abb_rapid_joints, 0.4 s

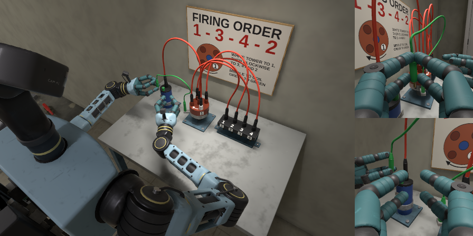R joints 45 27 -85 106 122 48 12, 525 70 167, 85 51 15, 52 -86 3, 16, tips 18 -16 131, 19 17 131, -19 17 131, -19 -17 131. L joints 18 21 0 78 122 -69 1, 570 174 188, 40 -88 24, -91 -42 -3, 0, tips 19 7 131, 19 -7 130, -19 -12 131, -19 12 131. Torso joints 729. Base. Camera -8 -402 799, 54 44 -72, 57 -82 -7
T_ROB_R: MoveAbsJ [45.1,27.0,-84.5,105.5,122.2,48.5,11.8], vmax, fine, tool0;
T_ROB_R: g_MoveTo 16.1;
T_ROB_R: Set_thumb [18.3,-15.8,131.1];
T_ROB_R: Set_index [18.6,16.5,130.8];
T_ROB_R: Set_middle [-18.6,16.6,131.0];
T_ROB_R: Set_ring [-18.6,-16.6,131.0];
T_ROB_L: MoveAbsJ [18.3,21.1,0.3,78.2,122.5,-69.2,0.6], vmax, fine, tool0;
T_ROB_L: g_MoveTo 0.0;
T_ROB_L: Set_thumb [18.7,6.6,130.6];
T_ROB_L: Set_index [18.6,-6.8,130.3];
T_ROB_L: Set_middle [-18.6,-11.6,131.3];
T_ROB_L: Set_ring [-18.6,12.4,131.3];
Set_torso [728.6];
Set_base [0.0,0.0,0.0];

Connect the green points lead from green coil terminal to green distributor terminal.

T_ROB_R: MoveAbsJ [56.2,33.0,-88.6,97.6,80.9,25.8,67.8], vmax, fine, tool0;
T_ROB_R: g_MoveTo 16.4;
T_ROB_R: Set_thumb [18.3,-16.5,131.2];
T_ROB_R: Set_index [18.6,17.0,131.2];
T_ROB_R: Set_middle [-18.6,16.3,131.1];
T_ROB_R: Set_ring [-18.6,-16.4,130.9];
T_ROB_L: MoveAbsJ [25.4,22.4,-2.8,67.7,125.5,-83.8,-1.3], vmax, fine, tool0;
T_ROB_L: Set_thumb [18.8,5.1,130.0];
T_ROB_L: Set_index [18.6,-3.7,129.1];
T_ROB_L: Set_middle [-18.6,-5.2,128.8];
T_ROB_L: Set_ring [-18.6,6.3,129.1];
Set_base [-0.1,0.0,0.0];
